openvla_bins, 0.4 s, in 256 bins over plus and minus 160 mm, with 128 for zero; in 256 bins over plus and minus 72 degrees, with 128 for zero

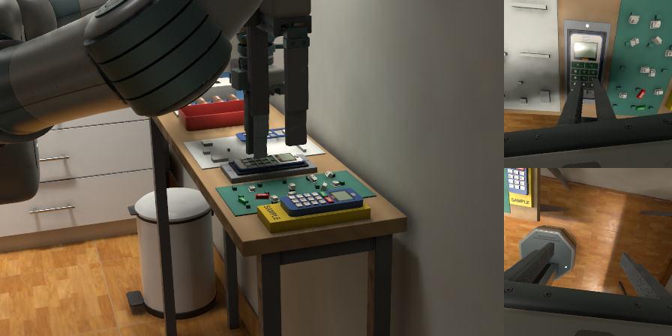R 31 -61 1057, 3 94 34, 30 31 -90, 128. L 8 -35 1599, 0 95 32, 48 28 -83, 20. Camera 555, -3 -94 -34

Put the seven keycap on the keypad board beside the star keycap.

128 128 128 128 128 128 255 151 131 118 119 70 113 39
